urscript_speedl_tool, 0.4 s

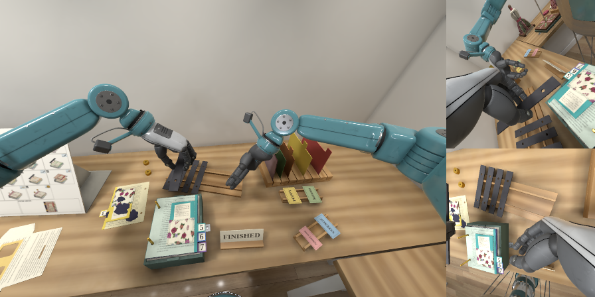R 24 392 266, -66 32 -68, 0 91 42, 12, tips 15 33 124, 21 61 125, 4 61 125. L -126 350 295, 3 100 1, -100 3 -1, 20, tips 15 -29 125, 21 -63 126, 5 -64 126. Base. Head -7 44. Camera 551, 0 69 72, 100 0 0

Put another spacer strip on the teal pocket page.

speedl(in_tool([0.003, 0.053, -0.141, -0.28, -0.78, -0.83]), a=5) # right
rq_move(222) # right
set_thumb([0.000, 0.000, 0.000]) # right
set_index([0.000, 0.000, 0.000]) # right
set_middle([0.000, 0.000, 0.000]) # right
speedl(in_tool([0.222, 0.138, 0.080, 0.01, -0.01, -0.24]), a=5) # left
rq_move(240) # left
set_thumb([0.000, 0.000, 0.000]) # left
set_index([0.000, 0.000, 0.000]) # left
set_middle([0.000, 0.000, 0.000]) # left
set_base([0.000, 0.000, 0.000])
set_head([0.00, 0.00])
